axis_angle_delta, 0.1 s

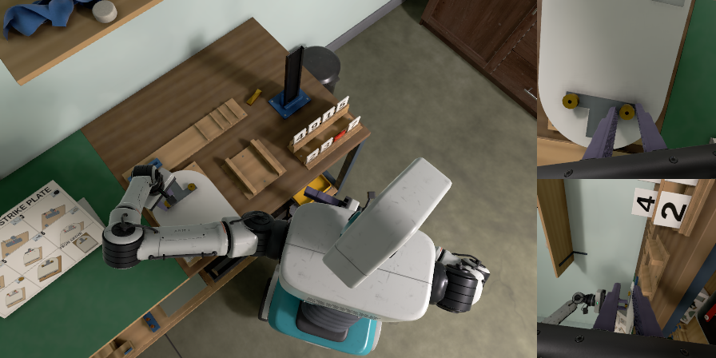R 301 144 102, 19 98 1, 1 1 -100, 22. L 141 601 75, 0 0 -100, -96 27 0, 33. Base. Camera -155 145 1388, 34 10 -94, 27 -96 -1

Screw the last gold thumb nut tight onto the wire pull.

right position: 0.0 0.0 0.0
left position: -0.1 0.0 0.1; rotation: 0.00 0.00 1.00 24.5
base: 0.0 0.0 0.0
